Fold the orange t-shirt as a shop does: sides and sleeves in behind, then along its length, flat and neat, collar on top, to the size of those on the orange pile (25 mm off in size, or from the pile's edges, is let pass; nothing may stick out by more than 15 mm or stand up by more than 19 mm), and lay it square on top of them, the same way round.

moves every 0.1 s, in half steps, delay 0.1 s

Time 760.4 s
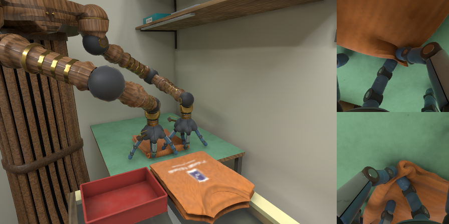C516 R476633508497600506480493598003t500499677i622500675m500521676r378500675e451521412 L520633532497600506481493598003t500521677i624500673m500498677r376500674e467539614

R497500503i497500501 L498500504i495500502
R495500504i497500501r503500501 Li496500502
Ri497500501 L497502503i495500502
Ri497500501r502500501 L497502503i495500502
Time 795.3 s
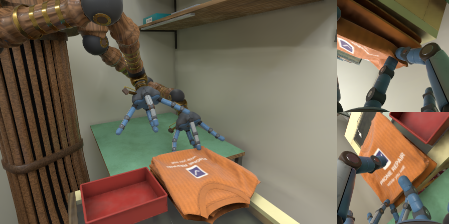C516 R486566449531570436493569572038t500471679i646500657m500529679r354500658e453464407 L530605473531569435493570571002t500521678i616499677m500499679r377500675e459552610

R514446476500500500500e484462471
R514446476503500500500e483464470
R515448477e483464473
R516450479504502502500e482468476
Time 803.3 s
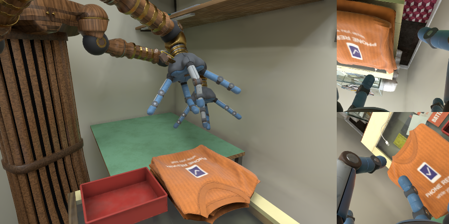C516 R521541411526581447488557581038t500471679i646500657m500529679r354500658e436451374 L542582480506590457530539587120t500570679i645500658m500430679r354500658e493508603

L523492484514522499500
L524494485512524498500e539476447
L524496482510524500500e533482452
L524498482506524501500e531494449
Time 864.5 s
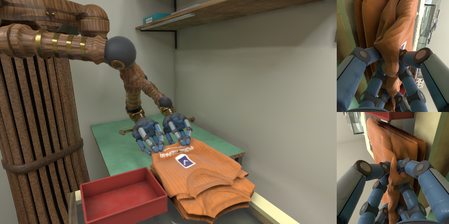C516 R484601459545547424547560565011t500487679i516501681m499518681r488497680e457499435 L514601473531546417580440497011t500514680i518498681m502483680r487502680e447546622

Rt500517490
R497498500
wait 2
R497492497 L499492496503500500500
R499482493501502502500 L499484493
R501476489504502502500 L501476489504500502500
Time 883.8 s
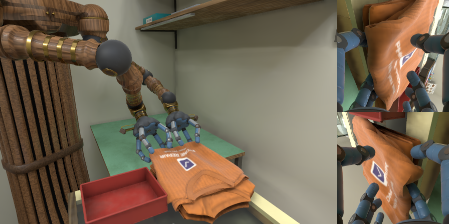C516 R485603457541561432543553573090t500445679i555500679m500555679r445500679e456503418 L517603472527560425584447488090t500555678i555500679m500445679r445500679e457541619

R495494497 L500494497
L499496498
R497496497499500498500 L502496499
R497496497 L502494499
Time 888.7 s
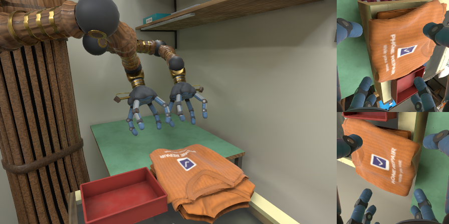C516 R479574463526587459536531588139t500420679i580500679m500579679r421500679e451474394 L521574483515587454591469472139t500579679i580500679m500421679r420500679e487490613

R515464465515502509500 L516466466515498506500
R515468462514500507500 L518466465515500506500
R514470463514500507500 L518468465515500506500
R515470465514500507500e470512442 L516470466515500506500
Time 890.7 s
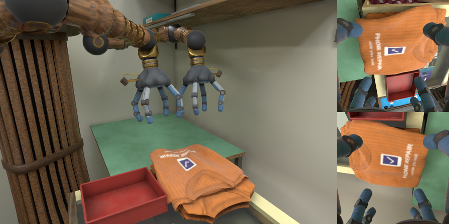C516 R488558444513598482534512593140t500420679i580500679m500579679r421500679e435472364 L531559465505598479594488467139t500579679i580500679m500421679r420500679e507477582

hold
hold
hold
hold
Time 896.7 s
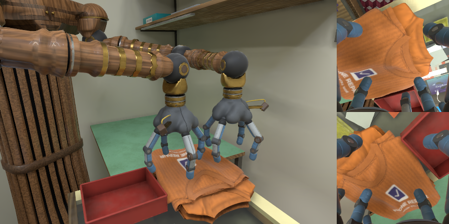C516 R503581399500600500457500590140t500420679i580500679m500579679r421500679e416493344 L549581417500600500574500432139t500579679i580500679m500421679r420500679e513506516

hold
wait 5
Lt500502501i504500500m500498501r496500500
Lt500509502i515500500m500491501r485500500
Lt500520502i541500494m500481501r459500494
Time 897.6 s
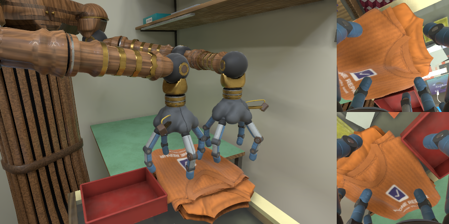C516 R503581399500600500458500591140t500420679i580500679m500579679r421500679e416492344 L549581417500600500574500432142t500581679i582500679m500419679r418500679e513506516

Lt500525500i551500487m500475500r449500487
Lt500517499i544500482m500479499r458500484
Lt500510498i526500484r478500487
Lt500506499i513500490r486500489
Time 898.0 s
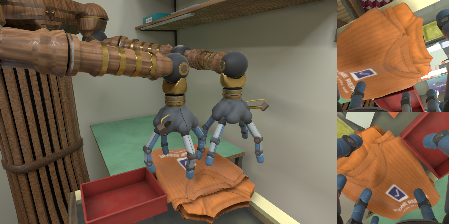C516 R503581399500600500458500591140t500420679i580500679m500579679r421500679e416492344 L549581417500600500574500432195t500607680i636500665m500392680r364500666e513506516

Lt500503499i507500494
Lt500499500
Rt500499500i504500500m500502500r496500500 Lt500498500
Rt500491502i515500500m500509501r485500500
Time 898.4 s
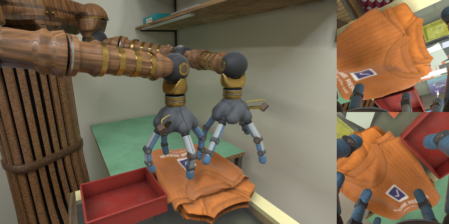C516 R503581399500600500458500591140t500420679i580500679m500579679r421500679e416492344 L549581417500600500574500432195t500610679i646500658m500390679r354500658e513506516

Rt500485502i541500494m500520501r459500494
Rt500476500i556500483m500525500r444500483
Rt500480499i548500478m500521499r452500479
Ri526500484
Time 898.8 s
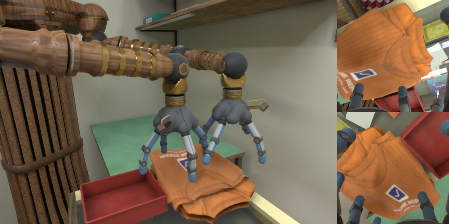C516 R503581399500600500458500591184t500399680i629500670m500603680r371500670e416492344 L549581417500600500574500432195t500609679i646500657m500390679r354500657e513506516

Rt500495499i510500492r489500492
hold
Ri501500499
Rt500509500m500494500 Lt500494500m500506500
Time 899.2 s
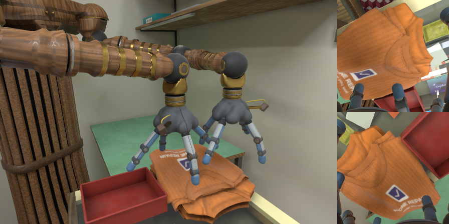C516 R503581399500600500458500591195t500390679i645500658m500610679r354500658e416492344 L549581417500600500574500432195t500609679i646500657m500390679r354500657e513506516

R498502501t500513500m500488500 L497500503t500489500m500511500
Rt500511500 L497502503t500489500m500511500
R498504501t500508499m500490499 L498504501t500491500m500510499
R500504500t500505500m500490500e508502506 L498504501t500494500m500510499
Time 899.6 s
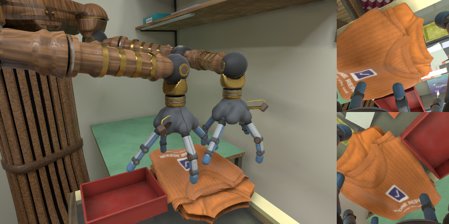C516 R503582399500600500458500591176t500403679i646500658m500598679r355500659e416493344 L549582417500600500574500432176t500598679i646500657m500402680r354500657e513506516

R498504501t500505500m500489500e508502506 L496504501t500495500m500510500
R498502501t500506500m500488500e503504503 L496504501t500495500m500512500
R498504501t500507500m500489500e503510503 L497504500t500493500m500512500
R500504500t500507500m500489500e503508503 L497502500t500493500m500511500
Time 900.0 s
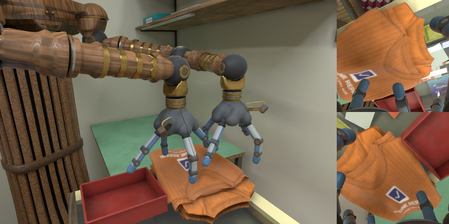C516 R504583399500600500458500591154t500411679i646500658m500584679r355500659e416493344 L549583417500600500574500432155t500590679i646500657m500416679r354500657e513507516

R498504501t500507500m500488500e508508506 L497504500501500502500t500492500m500512500
R498504501501498502500t500508500m500488500e508504506 L498504501t500492500m500512500
R498506501t500508500m500488500e504510505 L497504503t500492500m500512500
R498504501t500508500m500488500e504512505 L497504503t500492500m500512500
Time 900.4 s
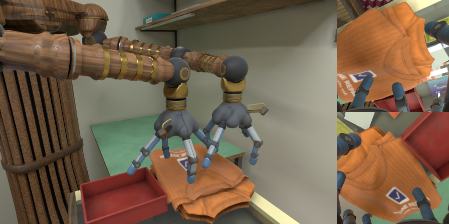C516 R504584399499600501457499590130t500421679i646500658m500570679r355500659e416494345 L549584417499600501574501432130t500580679i646500657m500430679r354500657e513507515

R498506501t500508500m500488500e504510505 L496506501t500492500m500512500
R498506501t500508500m500488500e503506503 L497506500t500492500m500512500
R498506501t500511500m500488500 L498504501t500490500m500512500
R497506500t500512500m500487500 L497504503t500488500m500512500
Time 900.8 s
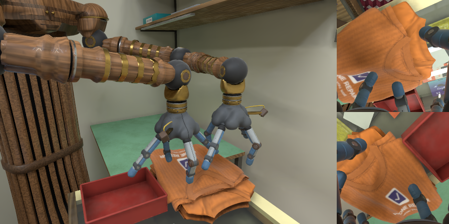C516 R504586399500600501457499590105t500431679i646500658m500556679r355500659e416495345 L549586417499600501574501432106t500570679i646500657m500444679r354500657e513508515

R499506498t500512500m500487500 L497506503502500499500t500488500m500512500
R500506500502502499500t500512500m500487500 L497506500t500487500m500513500
R498506501t500512500m500487500 L497506500t500487500m500513500
R497506500500500500500t500512500m500487500 L496506501501500502500t500487500m500513500
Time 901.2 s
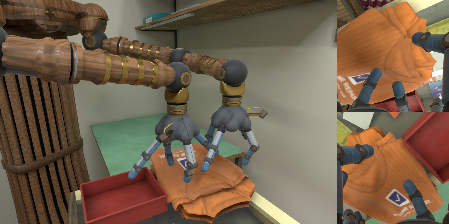C516 R504588399500600502458498591074t500447679i646500658m500541679r355500659e416496345 L549588417500600502574501432075t500553679i646500657m500459679r354500657e512509514

R498506501t500512500m500489500 L496506501t500487500m500512500
R498506501t500512500 L496506501t500487499m500506499
R498506501501500502500t500512500m500496499 L497506503t500487499m500504499
R500506500t500512500 L498506501t500496500m500503499
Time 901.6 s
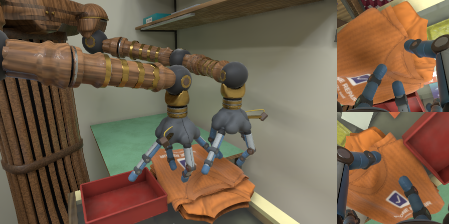C516 R504589398499600502457498590047t500462679i646500658m500529679r355500659e417497345 L548589417499600502574502432046t500536679i646500657m500471679r354500657e512510513

R498506501t500503498i499500501m500494497r499500499 L497506500t500498498i497500502m500508497r502500501
R498506501t500502500i501500500m500499500 L496506501t500499500i500501500m500501500r501500500
R498506501t500502500m500499500 L496506501t500496501i501500499r499500499
R498506501502500499500t500508498i497500503m500492497r501500500 L498506501t500498501
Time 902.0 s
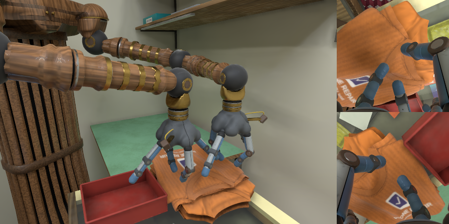C516 R505591398499600502457497590036t500469678i646500657m500525678r356500659e417498346 L548591416499600502574502432037t500532678i645500658m500475678r356500658e512511513

R498506501t500501500i499500500m500502500r498500498 L498506501t500496500m500498501
R498506501t500500501m500503501r496500496 L498506501503500500500t500495497i498500502m500507497r503500503
R498506501i503500497r497500497 L496506501t500498500i500500501m500499500r501500501
R498506501i503500497r495500496 L496504501
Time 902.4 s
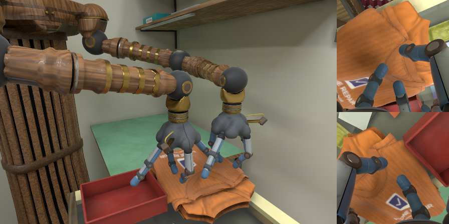C516 R505593399499600503457497590034t500472679i641500662m500526678r358500661e417500345 L548593416499600504574503432031t500527677i646500658m500476677r355500658e511512512

R498506501i503500497 L498504501m500496502r499500499
R498506501i503500497 L498506501
R498506501501500502500i503500497 L496506501i501500499
R498504501i503500497 L496506501
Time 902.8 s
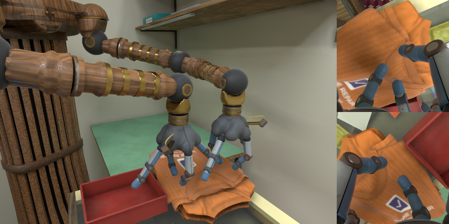C516 R505595398499600503457497590035t500472679i640500663m500527679r356500659e417501346 L548595416499600504574503432035t500528679i645500659m500473679r354500658e511512512

R498504501 L498506501
R498506501i507500494 L498506501
R498506501 L497504503
R498506501i508500493 L497504503501500502500
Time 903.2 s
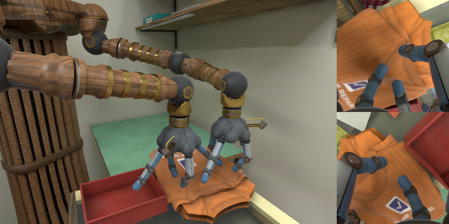C516 R505596398498600504457496590035t500472679i641500662m500527679r355500659e417502346 L548596416499600504574503432036t500528679i645500659m500473679r354500658e511513511

R497506503i503500497 L498504501e496496483
R497506503 L497506500
R497504500e504504505 L497504500
R497504500502500499500e503504503 L496504501
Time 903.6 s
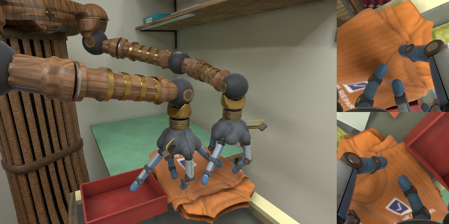C516 R505598399498600504457496590035t500472679i646500658m500527679r355500659e417503346 L548598416498600504574504432036t500528679i645500659m500473679r354500658e511513510

R498504501e508504506 L497504503
R498504501 L497504503
R498502501500500500500 L498504501
R498504501 L497504500
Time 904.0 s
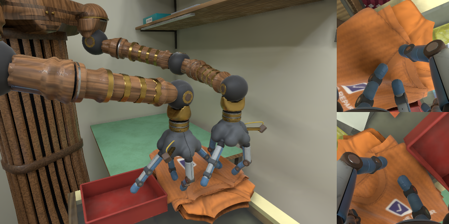C516 R505599398499600504457495590035t500472679i646500657m500527679r355500659e417503346 L548599416498600504574504432036t500528679i645500659m500473679r354500658e510514510

R498504501 L496504501
R498504501 L497502503
L498502501502500499500
R498502501
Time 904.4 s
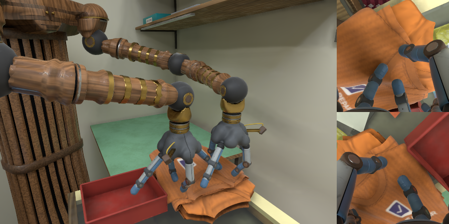C516 R505600399498600504457495590035t500472679i646500657m500527679r355500659e417503347 L548600416498600504574504432036t500528679i645500659m500473679r354500658e510514510

R497500500
hold
hold
L497498503
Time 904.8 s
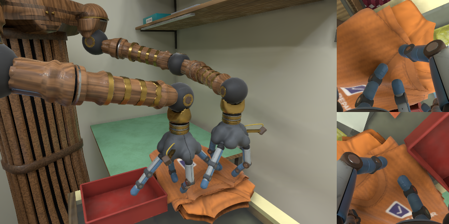C516 R505600398498600504457495590035t500472679i646500657m500527679r355500659e417504347 L548600416498600505574505432036t500528679i645500659m500473679r354500658e510514509

hold
R498498501501500502500
R500498503
R498498504500500500500
hold
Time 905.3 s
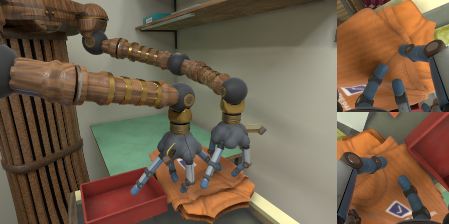C516 R505600399498600505457495590035t500472679i646500657m500527679r355500659e417504347 L548600416498600505574505432036t500528679i645500659m500473679r354500658e510514510

hold
hold
R498500501500496500500 L498502501
R500500500500494500500 L498506501
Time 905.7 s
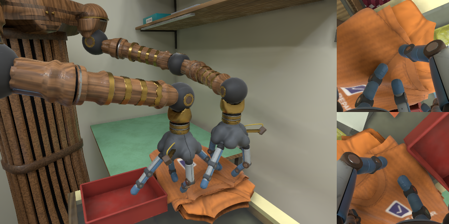C516 R505600399498600505456495590035t500472679i646500657m500527679r355500659e417504347 L548601416498600505574505432036t500528679i645500659m500473679r354500658e510514510

R501502502500492500500 L498508501
R501504502500490497500 L498510501
R498508501500488497500 L497510500
R498510501500488500500 L497510500
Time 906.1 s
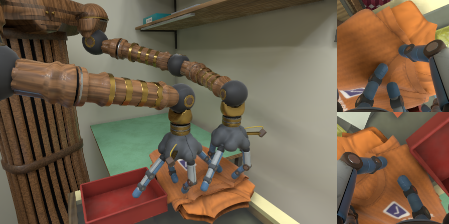C516 R505602399498600505449495586035t500472679i646500657m500527679r355500659e417505347 L548604416498600505574505433036t500528679i645500659m500473679r354500658e510516509

R498512501500492500500 L497510500
R498514501500494500500 L497510503
R498516501 L497508503
R498514501 L498508501
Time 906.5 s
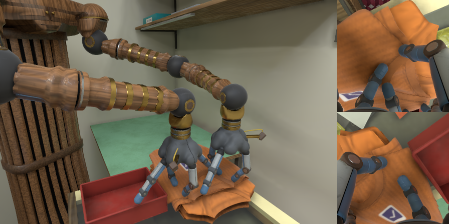C516 R506605399498600505445494584035t500472679i646500657m500527679r355500659e418507348 L548606416498600505574505432036t500528679i645500659m500473679r354500658e509517508

R498508501 L498504501
hold
hold
hold
R498502501 L498500501
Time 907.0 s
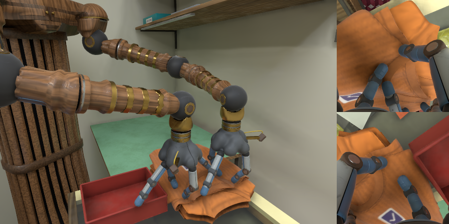C516 R506606399498600505446495584034t500473679i646500657m500527679r355500659e418508348 L548606416498600505574505432036t500528679i645500659m500473679r354500658e509517508

R498504501 L498504501
R497506503 L497504503
R496506501 L497504503
hold
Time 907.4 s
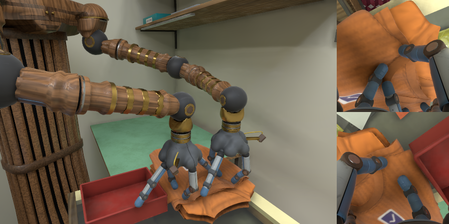C516 R506607399498600505446495584034t500473679i646500657m500527678r355500659e418508348 L548607416498600505574504432035t500527679i645500659m500473679r354500658e509518508

Rm500501501
R498504501
hold
L498500501
R500504500t500499500e504500505 L502500499
R502504496 L503502495t500500501
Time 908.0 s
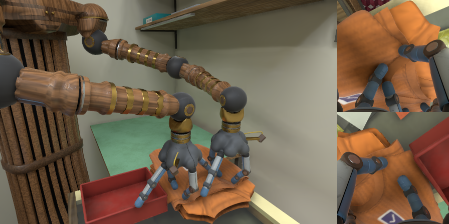C516 R506607398498600505446495584034t500474678i646500657m500527679r355500659e418508349 L548607416499600505574504432035t500527678i645500659m500473679r354500658e509518508

R505504493 L505502493
R507504489t500498501 L505500491
R508504488 L507500489m500501499
R508504488t500497502 L507502489t500503501
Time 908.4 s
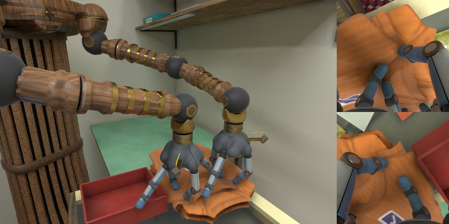C516 R507608397497600505445494584036t500474678i646500657m500529680r355500659e419508349 L550608414498600505574505432033t500525679i645500659m500472679r354500658e508518504

R509504485m500498499 L508500491t500503501
R509504485499500498500 L507500489500500500500
R508504488t500498501m499496499 L507500489t500503501
R507504489 L506500492
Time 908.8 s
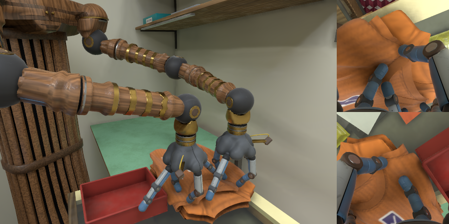C516 R509608395498600505445494583036t500473679i646500657m500529679r355500659e419508350 L552608412498600505574505432035t500527679i645500659m500473678r354500658e506517500

R507504489m499496499 L505500493
R504502492t500498501 L503500495
R502502496m500497499 L502498496m500500501
hold
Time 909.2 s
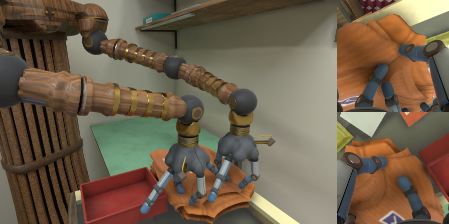C516 R511608393498600505445494583036t500472679i646500657m500528679r355500659e419508350 L553608410498600505574505433036t500528679i645500659m500473679r354500658e505517497

Lt500501500
Rt500499500 Lt500499500
hold
R499502498t500503500m500496500r499500499 Lt500496500m500504500
R500502497t500506500m500494500 L498500501t500494499m500506499
R501504494m500499500 L500500500t500494499m500506499
